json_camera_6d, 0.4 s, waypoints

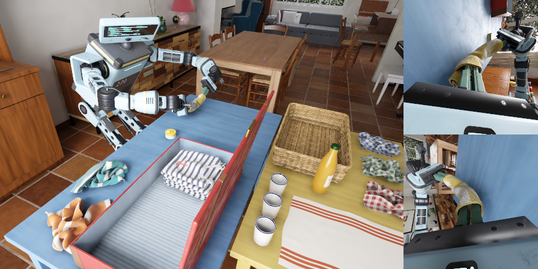R -77 -157 1459, 34 1 94, 15 99 -7, 6. L 6 -246 1602, -41 82 -39, -55 -56 -62, 5. Base. Camera 740, 4 -84 -54
{"right": {"position": [-0.077, -0.157, 1.459], "rotation": [0.928, -0.168, -0.332, 0.154, 0.986, -0.067], "gripper": 0.006}, "left": {"position": [0.006, -0.246, 1.602], "rotation": [0.729, 0.036, -0.683, -0.550, -0.564, -0.616], "gripper": 0.005}, "base": [0.000, 0.000, 0.000]}

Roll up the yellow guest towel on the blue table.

{"right": {"position": [-0.107, -0.136, 1.488], "rotation": [0.945, -0.156, -0.286, 0.111, 0.980, -0.167], "gripper": 0.004}, "left": {"position": [-0.022, -0.226, 1.631], "rotation": [0.713, 0.079, -0.697, -0.590, -0.469, -0.657], "gripper": 0.004}, "base": [0.000, 0.000, 0.000]}
